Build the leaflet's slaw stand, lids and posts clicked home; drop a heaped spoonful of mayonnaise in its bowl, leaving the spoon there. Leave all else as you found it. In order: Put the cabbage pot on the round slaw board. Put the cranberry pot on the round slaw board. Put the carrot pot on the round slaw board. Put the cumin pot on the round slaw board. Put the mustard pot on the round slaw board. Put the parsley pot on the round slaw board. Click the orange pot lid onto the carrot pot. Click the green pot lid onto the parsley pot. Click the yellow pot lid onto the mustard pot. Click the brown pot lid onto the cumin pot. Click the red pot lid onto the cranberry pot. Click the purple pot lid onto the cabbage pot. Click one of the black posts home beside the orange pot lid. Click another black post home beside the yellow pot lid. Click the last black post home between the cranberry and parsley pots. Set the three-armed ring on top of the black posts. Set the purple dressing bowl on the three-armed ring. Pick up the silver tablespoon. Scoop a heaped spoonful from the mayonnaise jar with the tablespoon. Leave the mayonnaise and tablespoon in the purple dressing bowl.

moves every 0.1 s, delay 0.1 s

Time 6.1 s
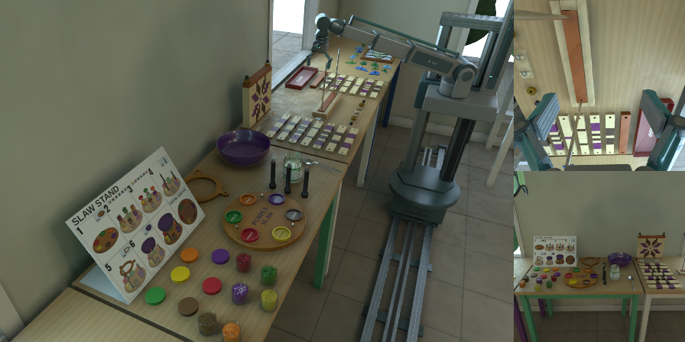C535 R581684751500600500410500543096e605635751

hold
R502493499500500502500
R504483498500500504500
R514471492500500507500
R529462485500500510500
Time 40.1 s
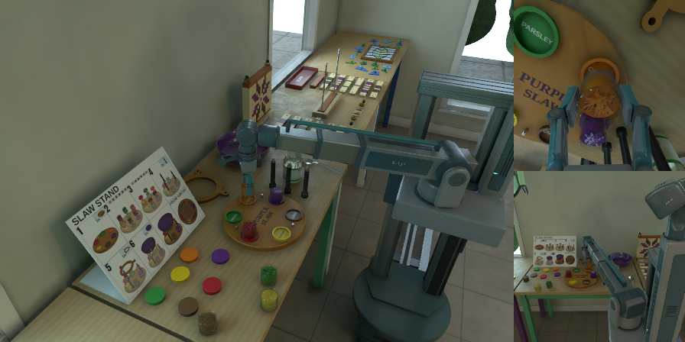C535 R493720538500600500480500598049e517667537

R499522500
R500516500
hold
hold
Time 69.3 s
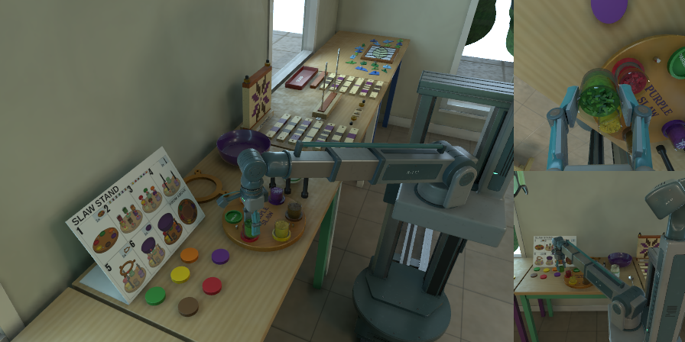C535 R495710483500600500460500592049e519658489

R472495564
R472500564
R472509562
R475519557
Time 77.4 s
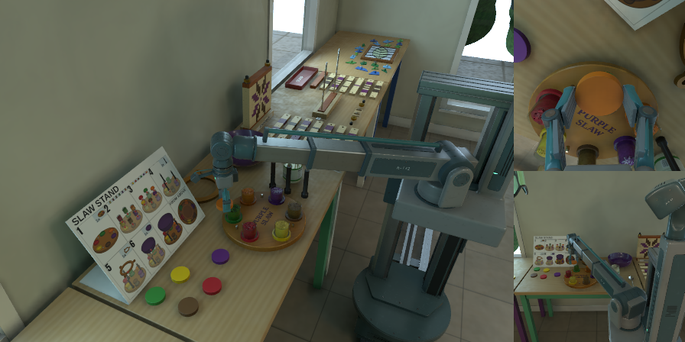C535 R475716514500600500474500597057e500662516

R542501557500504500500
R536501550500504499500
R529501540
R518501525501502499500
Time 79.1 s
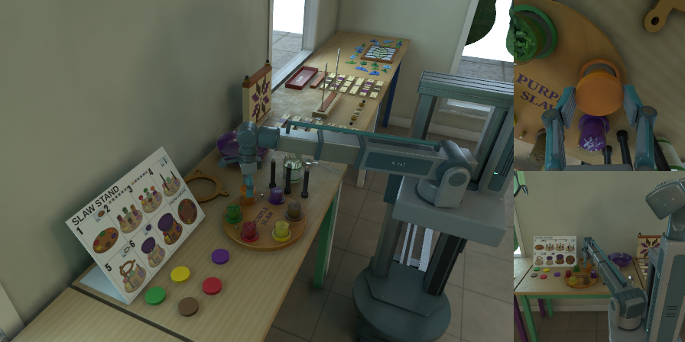C535 R493723539500600500480500598057e517669537

hold
hold
R500504501
R500501501500500500514
R500500501
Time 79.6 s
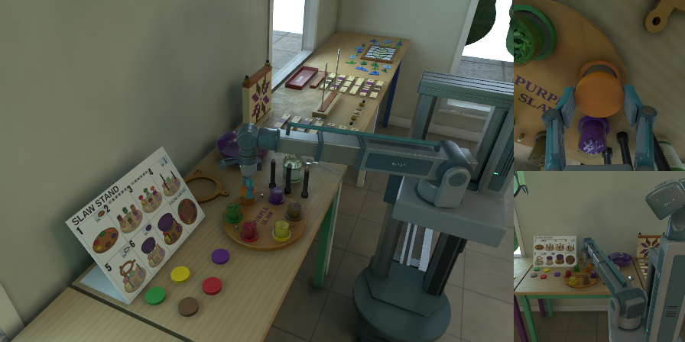C535 R493723539500600500480500598057e517669537

hold
hold
hold
hold
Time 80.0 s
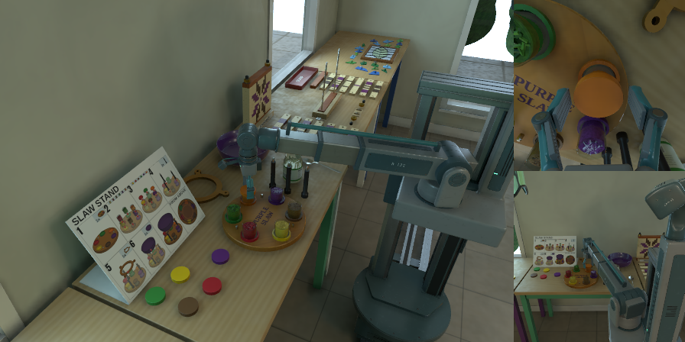C535 R493723539500600500480500598071e518669537

hold
R499489498
R496479494
R488471481
R478471465
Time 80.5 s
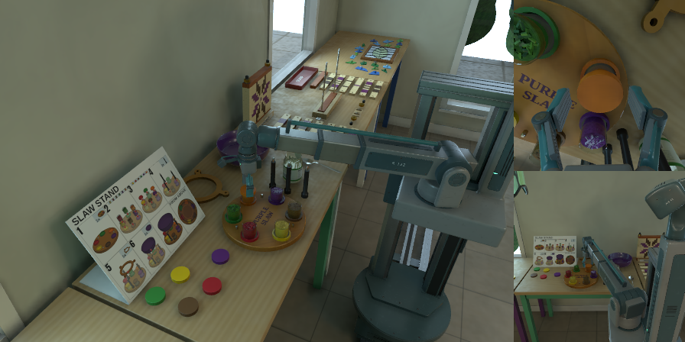C535 R492718537500600500481500598071e517665536

R469479451
R464489443
R461498439
R461503438500500500503
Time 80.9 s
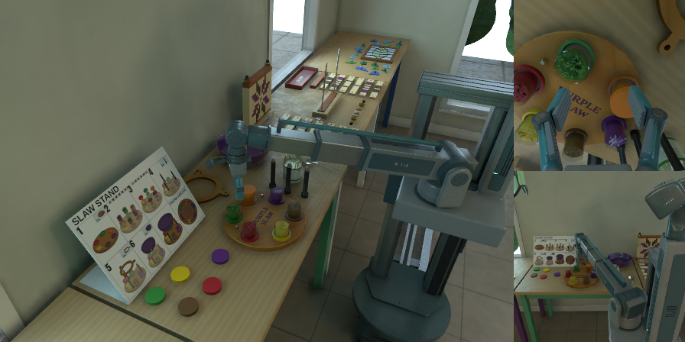C535 R481713520500600500481500598071e506660521

R460507437
R461509437
R461510437499500500500
R461510437
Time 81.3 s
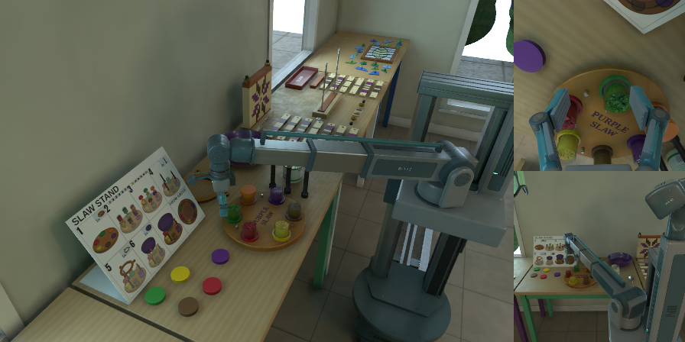C535 R469715500500600501481500598074e493662503

R461509437
R460509437
R461509437500500500503
R460510438500500500503
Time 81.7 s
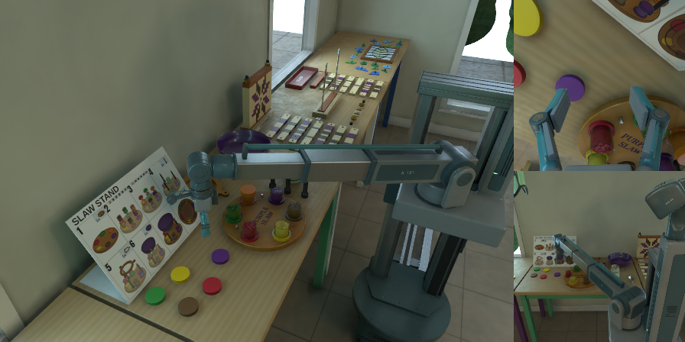C535 R457718483500600500480500598074e483663490

R461510437500500500503
R461509438
R461509438
R461509437
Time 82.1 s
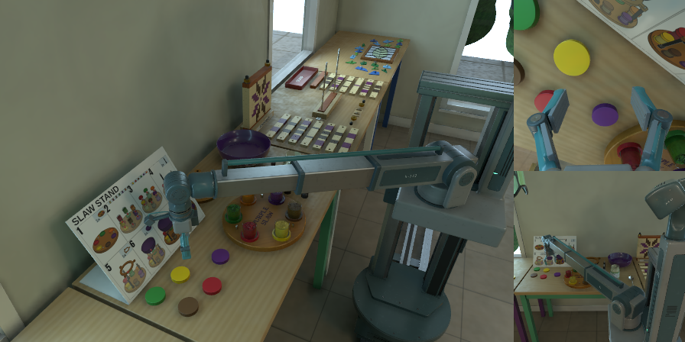C535 R443721460501600500481500598077e467666467

R461510438
R462510439
R467508447
R473506457
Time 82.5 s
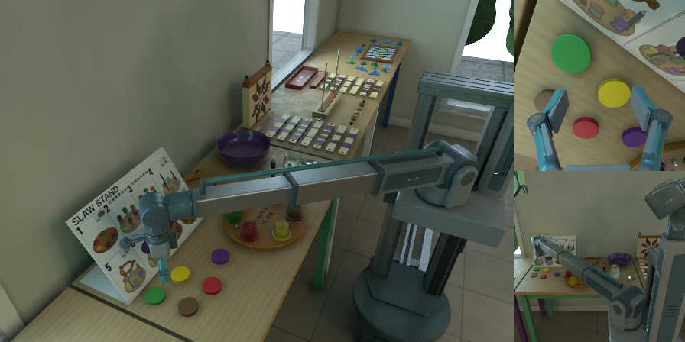C535 R433724443501600500481500598077e457669453

R483503474
hold
R497501495
hold
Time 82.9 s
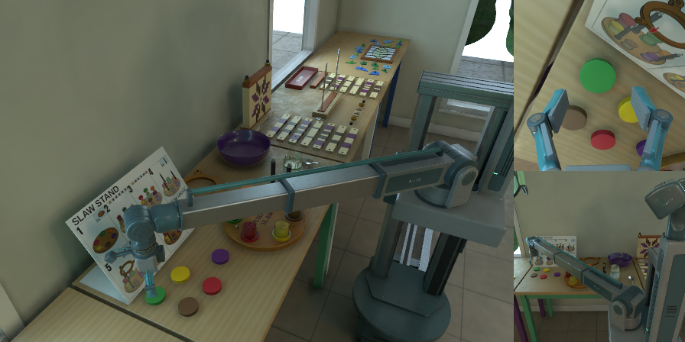C535 R427725434500600500481500598077e450670443

R500500499
hold
R500506500
R500518500
R500530500
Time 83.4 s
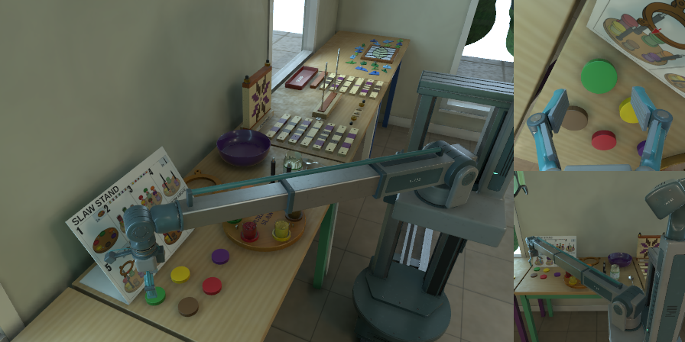C535 R427725434500600500481500598077e450670443

R500538500
R501534500
R501522500
hold
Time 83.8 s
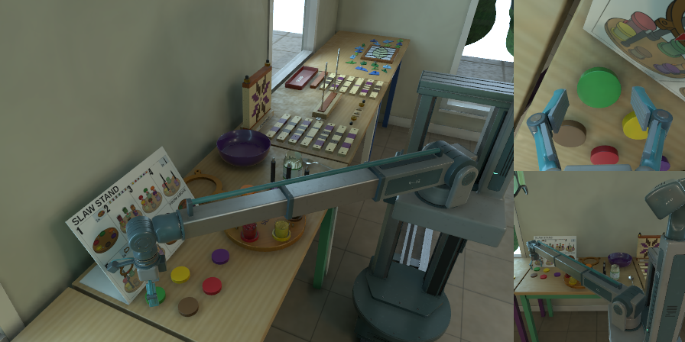C535 R427736434500600500481500598077e450681443

R500503500
hold
hold
R500500500500500500469
hold
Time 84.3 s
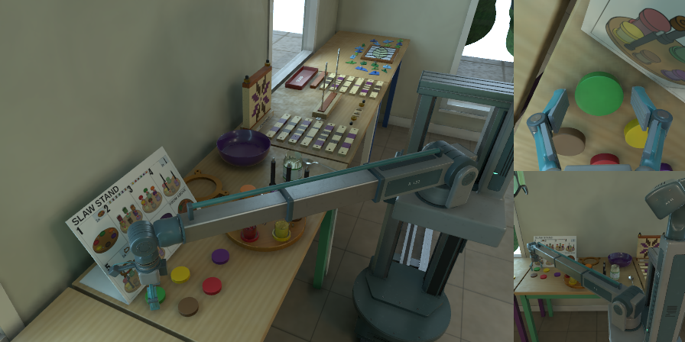C535 R427738434500600500481500598077e450682443

hold
hold
hold
hold
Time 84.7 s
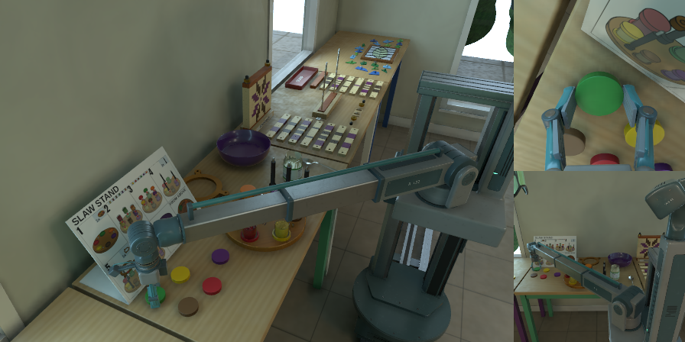C535 R427738434500600500481500598057e450682443

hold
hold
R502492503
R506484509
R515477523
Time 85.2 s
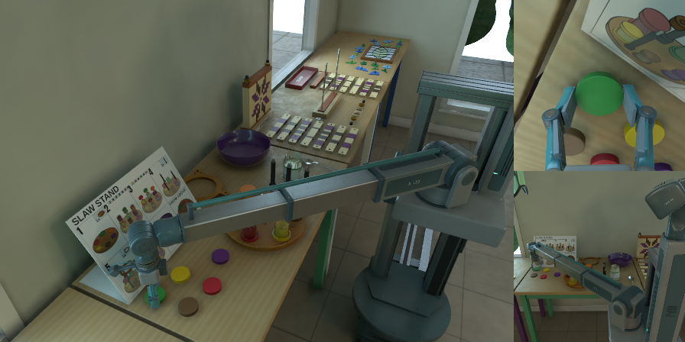C535 R427737434500600500481500598056e451680444

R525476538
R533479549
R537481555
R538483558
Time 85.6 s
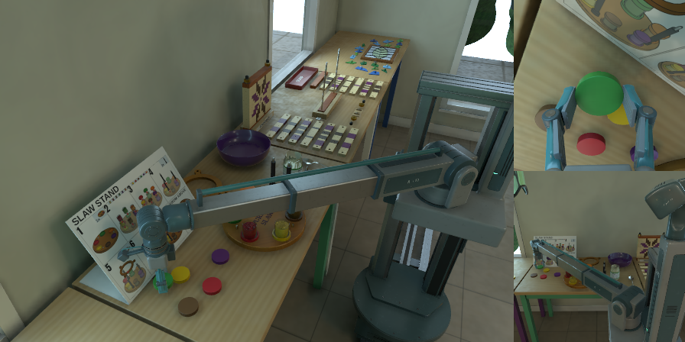C535 R433731443500600500481500598057e457675452

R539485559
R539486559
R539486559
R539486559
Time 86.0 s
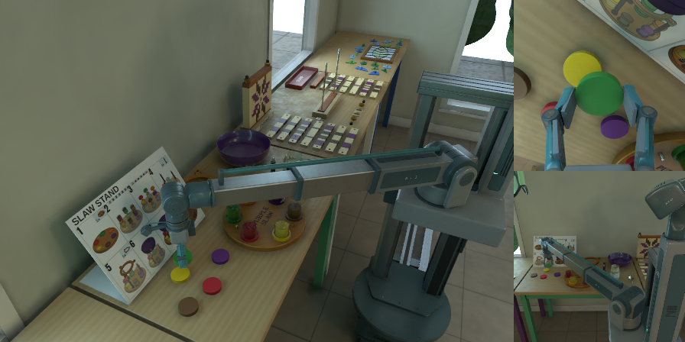C535 R446725462500600500481500598057e470670470

R539487559
R539487559
R539487558
R539486559
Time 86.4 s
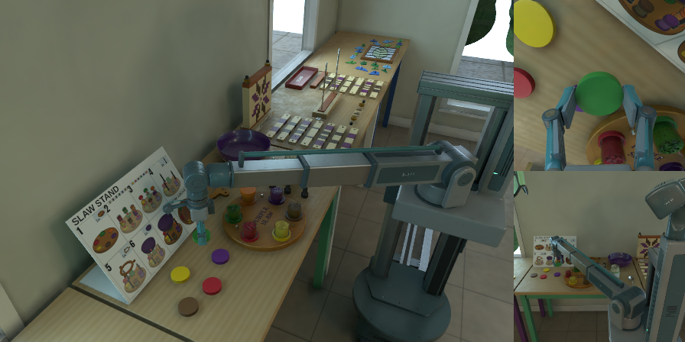C535 R460721484500600500481500598056e486666491

R539487559
R539489559
R538491557
R533495548
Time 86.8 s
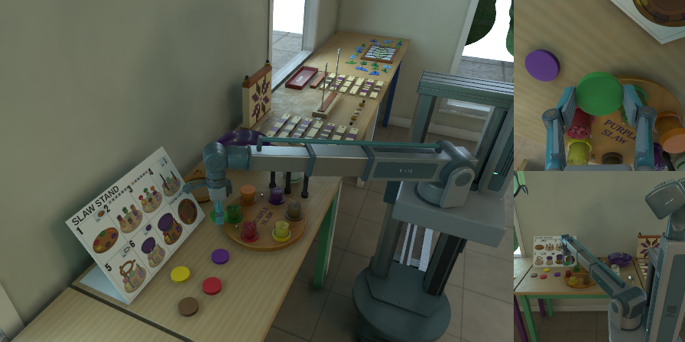C535 R471717500500600500481500598056e495663504

R526500538
R516502524
hold
hold
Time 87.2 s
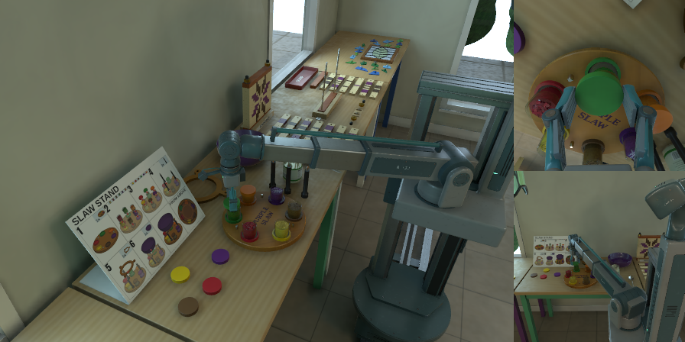C535 R480716514500600500481500598056e505663517

hold
hold
R500509500
R500518500
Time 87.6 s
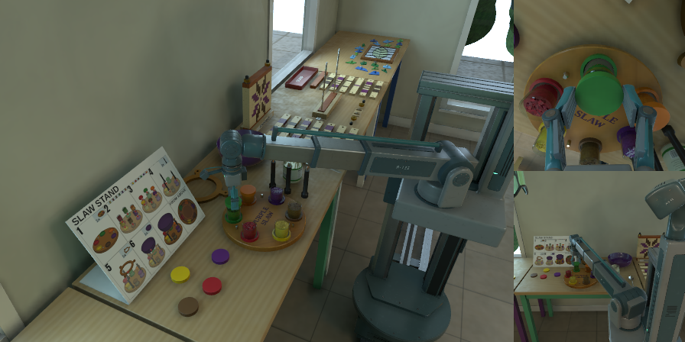C535 R481716515500600500481500598056e505663517

R500525500
R500525500
R500518500
hold
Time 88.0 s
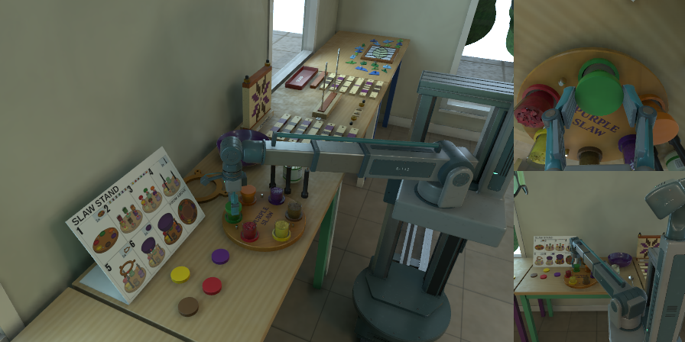C535 R481722515500600500480500598057e505668517

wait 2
R500506500
R500501500500500499514
R500500500
hold
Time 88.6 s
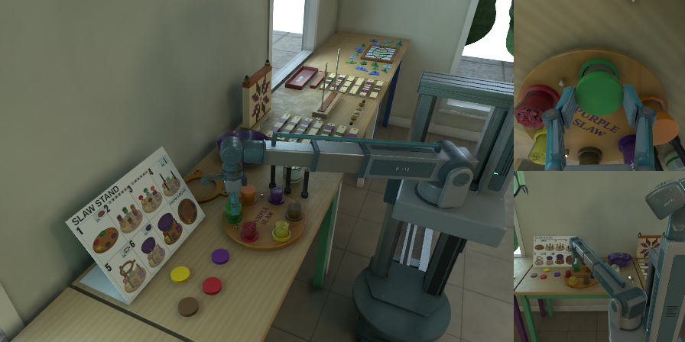C535 R481722515500600500480500598058e505668517

hold
hold
hold
hold
hold
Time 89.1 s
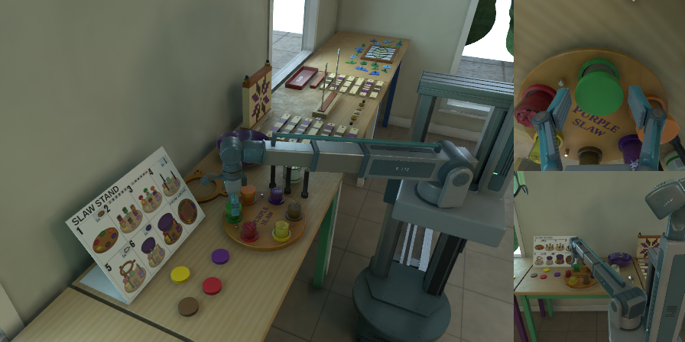C535 R481722515501600500480500598071e505668517

R499491498
R496483494
R487479479
R477482464
R468489450
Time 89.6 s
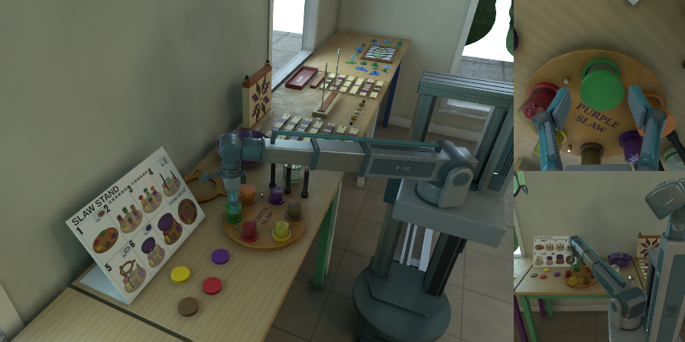C535 R478717512500600500480500598071e502663512

R464496443500500500503
R463502441
R463506440500500501504
R463508440
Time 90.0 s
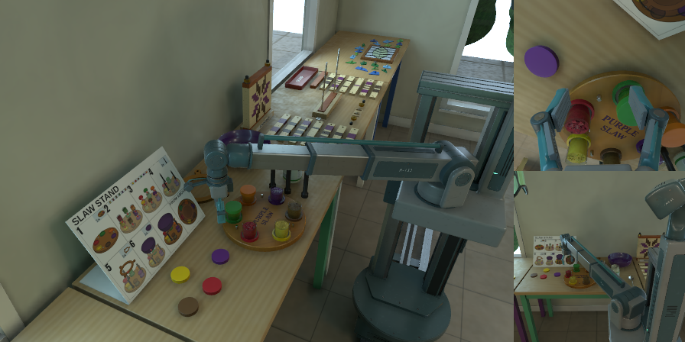C535 R467716494501600500481500598075e490663496

R463509440
R463510441
R463511441
R464512441
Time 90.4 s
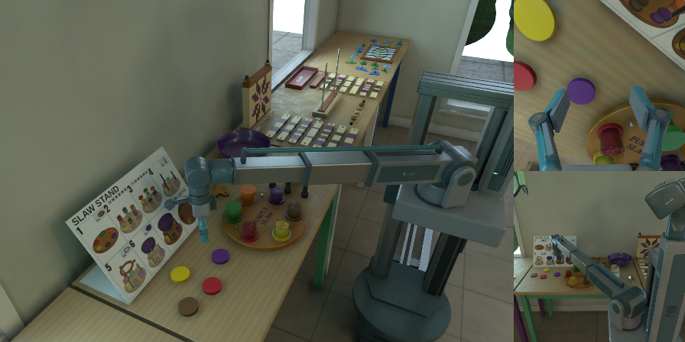C535 R455719475500600501481499598075e478665479

R465513443
R470514452
R477514463
R486511478
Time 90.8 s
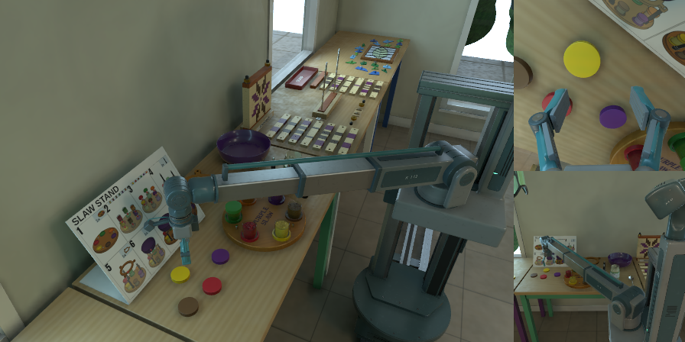C535 R445723457500600501481499598075e467669464

hold
hold
hold
hold
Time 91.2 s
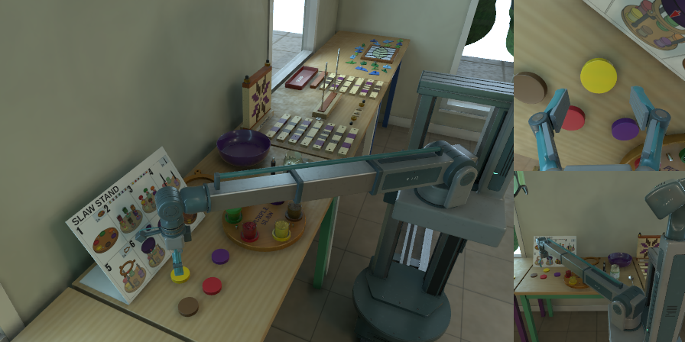C535 R442725453500600500481500598075e466670461

R500512500
R500524500
R500535500
R500538500
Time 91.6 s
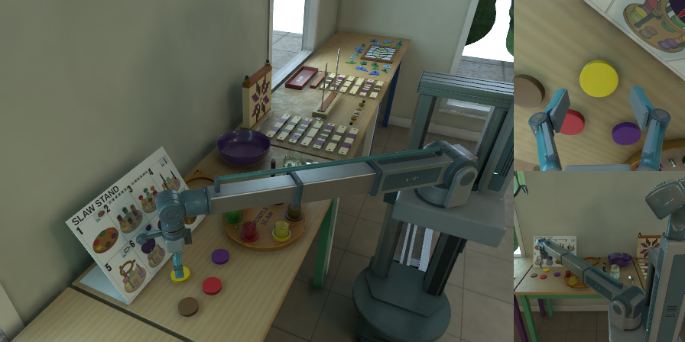C535 R442731453500600500481500598075e466675461

R500529500
hold
hold
hold
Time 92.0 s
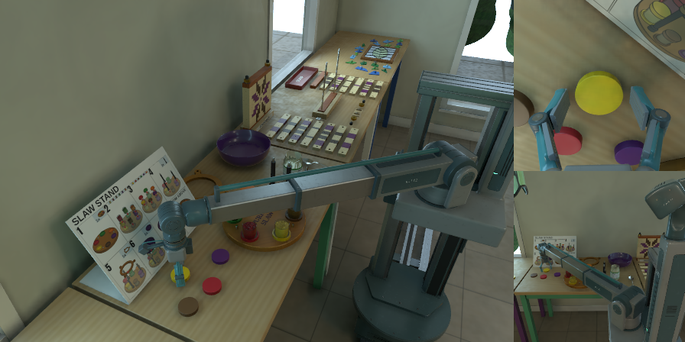C535 R442738453500600500481500598075e466682461

hold
R500500500500500500471
hold
hold
hold
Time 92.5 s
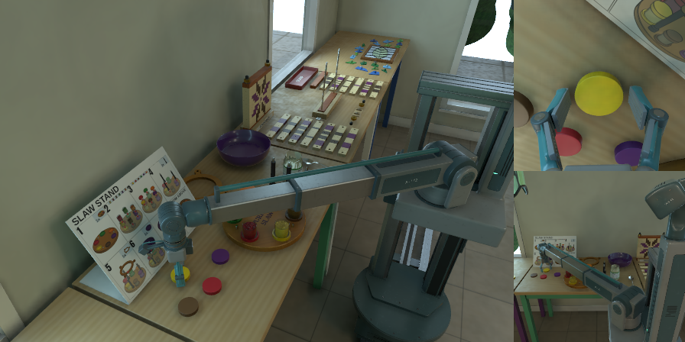C535 R442738453500600500481500598062e466682461

hold
hold
hold
hold
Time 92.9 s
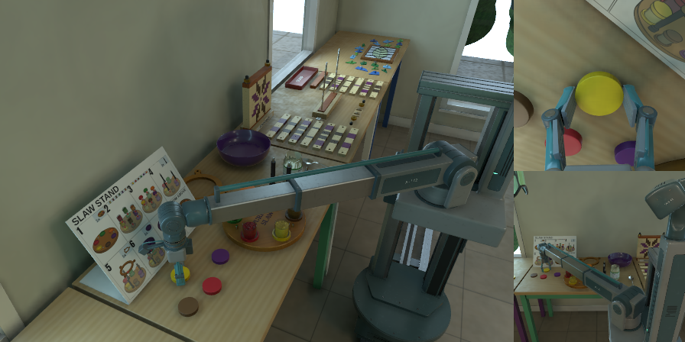C535 R442738453500600500481500598057e466682461

R500491500
R503480502
R511465506
R523456511
R536457518
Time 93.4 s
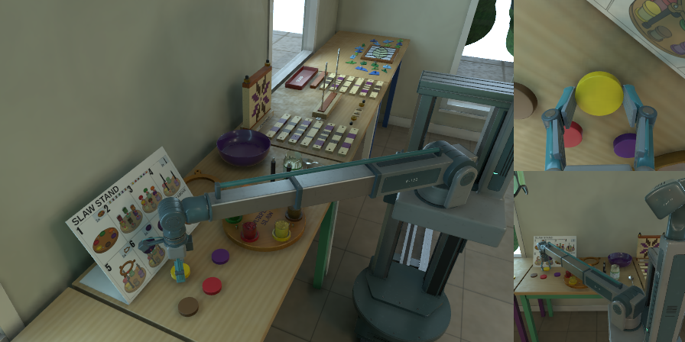C535 R444731454500600500481500598057e469674463

R548464524
R555474528
R560482530
R562488530
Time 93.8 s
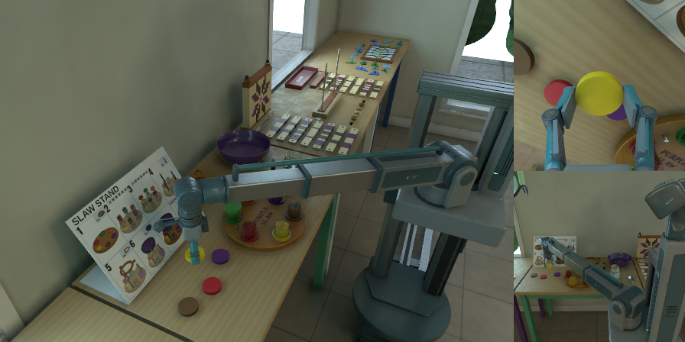C535 R459720462499600500481500598057e485665471

R563491531
R563493531
R563494531
R563495531
